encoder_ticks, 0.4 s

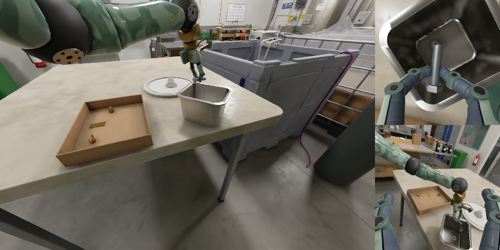R joints 51 19 -9 91 113 -92 29, 398 -53 424, -18 98 -9, 93 20 32, 83, tips 0 -50 96, 0 49 97. L joints 54 32 -46 73 -127 79 -102, 522 188 151, 32 -14 -94, -58 -81 -8, 5, tips 0 7 96, 0 -9 96. Torso joints 570. Camera 111 37 293, 72 34 -61, 42 -91 0
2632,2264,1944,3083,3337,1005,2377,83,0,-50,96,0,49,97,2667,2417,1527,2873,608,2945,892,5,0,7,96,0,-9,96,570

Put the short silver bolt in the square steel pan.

2632,2264,1944,3084,3337,1005,2377,83,0,-49,96,0,49,97,2714,2314,1491,2771,567,2922,922,0,0,-2,92,0,4,90,570
